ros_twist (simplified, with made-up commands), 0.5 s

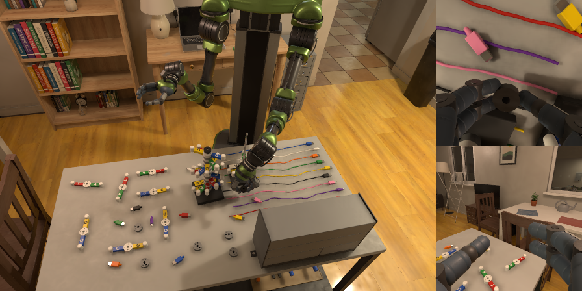R 570 -438 1098, 81 -58 -2, -57 -81 14, 44, tips 0 -31 145, 12 30 146, -12 30 146. L 753 21 812, 0 0 -100, 56 -83 0, 19, tips 0 18 143, 12 -18 145, -12 -19 146. Base. Camera 1501 7 1837, -69 -9 -72, -15 99 2

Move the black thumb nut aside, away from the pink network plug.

right_twist: {linear: {x: -0.001, y: 0.001, z: 0.001}, angular: {x: 0.00, y: 0.00, z: 0.00}}
right_gripper: {position: 0.044}
right_thumb: {thumb_x: 0.000, thumb_y: 0.000, thumb_z: 0.000}
right_index: {index_x: 0.000, index_y: 0.000, index_z: 0.000}
right_middle: {middle_x: 0.000, middle_y: 0.000, middle_z: 0.000}
left_twist: {linear: {x: -0.130, y: 0.213, z: 0.025}, angular: {x: 0.00, y: 0.00, z: 0.00}}
left_gripper: {position: 0.005}
left_thumb: {thumb_x: 0.000, thumb_y: 0.002, thumb_z: 0.000}
left_index: {index_x: 0.000, index_y: 0.000, index_z: 0.000}
left_middle: {middle_x: 0.000, middle_y: 0.000, middle_z: 0.000}
cmd_vel: {linear: {x: 0.000, y: 0.000}, angular: {z: 0.000}}
